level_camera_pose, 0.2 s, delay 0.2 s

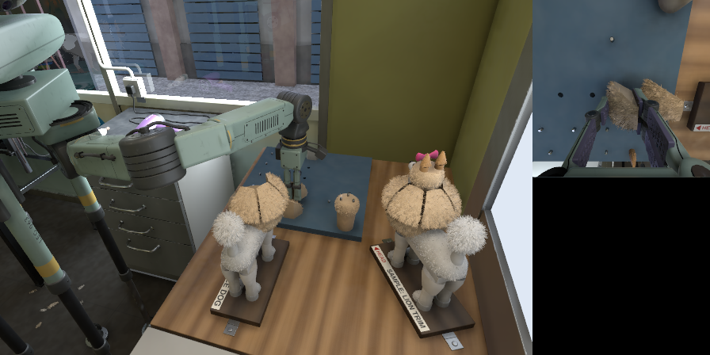R 44 571 748, 0 100 0, -31 0 -95, 35. Base. Camera 631, -4 57 82, 100 7 0
R511643437500600500469500405035 B500500500

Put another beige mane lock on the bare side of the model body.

R506624430500600500486500401031
